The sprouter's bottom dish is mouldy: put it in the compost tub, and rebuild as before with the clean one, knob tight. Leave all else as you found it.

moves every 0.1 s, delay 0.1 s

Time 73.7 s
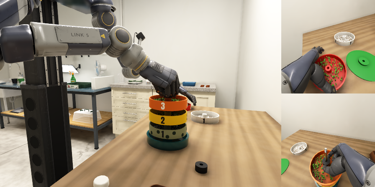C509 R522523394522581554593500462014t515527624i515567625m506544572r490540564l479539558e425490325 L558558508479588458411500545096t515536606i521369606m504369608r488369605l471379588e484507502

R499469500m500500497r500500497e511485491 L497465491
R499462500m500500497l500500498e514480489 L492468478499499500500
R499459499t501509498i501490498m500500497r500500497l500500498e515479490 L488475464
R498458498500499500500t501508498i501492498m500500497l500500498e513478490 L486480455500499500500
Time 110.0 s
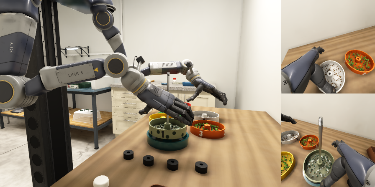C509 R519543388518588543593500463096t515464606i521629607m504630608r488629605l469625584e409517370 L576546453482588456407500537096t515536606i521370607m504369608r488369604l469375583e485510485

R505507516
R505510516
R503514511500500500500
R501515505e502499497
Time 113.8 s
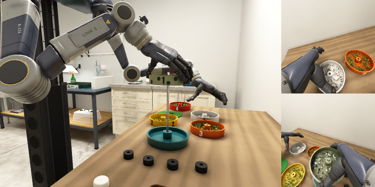C509 R522507395518588543593500462096t516476616i522618618m504617620r488614617l472607600e433506347 L576546453482588456407500537096t515536606i521370607m504369608r488369604l469375583e485510485

R498461488e522479484
R497474471e504487485
R497488455e486496486
R496499448500501500500e477501489
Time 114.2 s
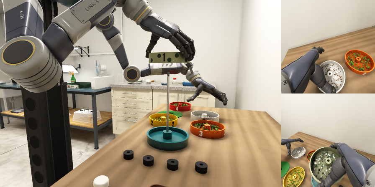C509 R522491389518588543593500463096t515475616i522617618m504616620r488613618l472607600e441499340 L577546453482588456407500537096t515536606i521370607m504369608r488369604l469375583e485510485

R496506448500502500500e475504493
R496513450500505500500e475508498
R497519452500507500500t498501500m501495501r500496502 L499500500
R497524455500509500500
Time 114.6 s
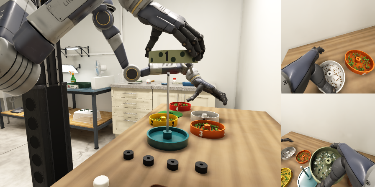C509 R521494366519588543591500459096t515475616i522617618m504616620r488613618l472607600e430501337 L576546453482588456407500537096t515536606i521370607m504369608r488369604l469375583e485510485

R496528457500511500500
R496530458500511500500
R496530458499511500500t499502501i499490504r500495502
R496529457499511500500e487506508
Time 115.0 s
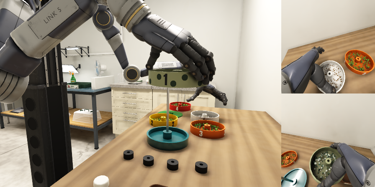C509 R520506346525588540584501446096t515474615i522617618m504616620r488613618l472607600e421506342 L576547453482588456407500537096t515536606i521370607m504369608r488369604l469375583e485510485

R496529458500511500500e489504506
R496529458500511500500e492504506
R497529459499511500500e495503504
R497529458499511500500
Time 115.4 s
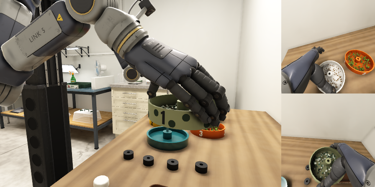C509 R520520327531588535574501433096t516474616i521617618m504616620r487612619l472607600e415509346 L576547452482588456407500537096t515536606i521370607m504369608r488369604l469375583e485510485

R497530459500511500500
R496530458500511500500
R496528459499511500500
R497525464499510500500
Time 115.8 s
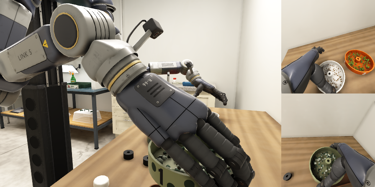C509 R519533307536588530562501421096t516474616i521617618m504616620r487612619l472607600e415509346 L576546452482588456407500537096t515536606i521370607m504369608r488369604l469375583e485510485

R498521469499508499500
R498514479499506499500
R498508488500504500500
R499502495t497502500r501495502
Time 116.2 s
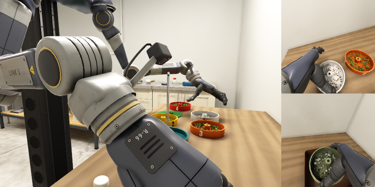C509 R518543293540588524552500414096t516474616i521617618m504616620r487612619l472607600e417508344 L576546452482588456407500537096t515536606i521370607m504369608r488369604l469375583e485510485

hold
R499499501
R499499501
hold
Rt498502501r501494502
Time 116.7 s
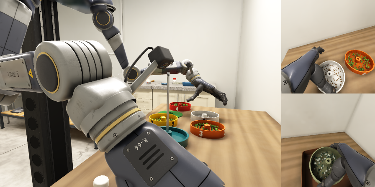C509 R518544292540588524550500414096t515474615i521617618m504616620r488612619l472607600e417508344 L576547452482588456407500537096t515536606i521370607m504369608r488369604l469375583e485510485

R500498501
R500498502
Re499498497
hold
hold
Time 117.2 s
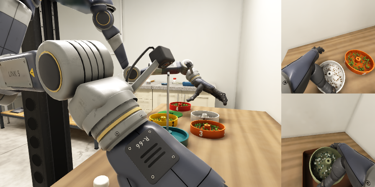C509 R519544292540588524550500414096t515474615i521617618m504616620r488612619l472607600e417508344 L576546452482588456407500537096t515536606i521370607m504369608r488369604l469375583e485510485

hold
R499504499 L498504501
R499511498 L498509502
R500519497 L497515502
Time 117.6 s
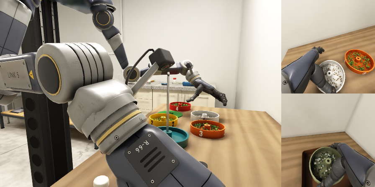C509 R519546292540588524550500414096t515474615i521617618m504616620r488612619l472607600e417507343 L576548453482588456407499537096t515536606i521370607m504369608r488369604l469375583e485510485

R500525498 L496519502
R499525499 L497521501
R499522500 L499519501
R499515501 L499515501
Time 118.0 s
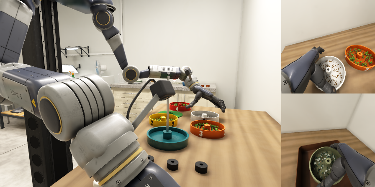C509 R519557291540588524551501414096t515474615i521617618m504616620r488612619l472607600e418508344 L575556453482588456407499537096t515536606i521370607m504369608r488369604l469375583e484510485

R499508501 L499511501
R499503500 L499506501
Ri499491503
hold
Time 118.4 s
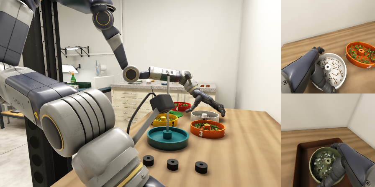C509 R519560291540588524551500414096t515474615i522617618m505616620r488612619l472607600e419508344 L575561453482588456407500537096t515536606i521370607m504369608r488369604l469375583e484510485

hold
Rt499501501i499496502m500498501r500497501 L499500500t500493506i500509507m500509507r500509508l503507508
Rt499500500i500500501m499500500r499500500 L499502500t500488510i500512510m500512510r500512510l503510511
Rt499498499i500502499m500502499r500502499l500502499 Li500512510m500512510r500512510l502511511
R499500501t499497497i500502498m500503497r500503498l500503498 Lt500491506i500512508m500511508r500513509l501511510
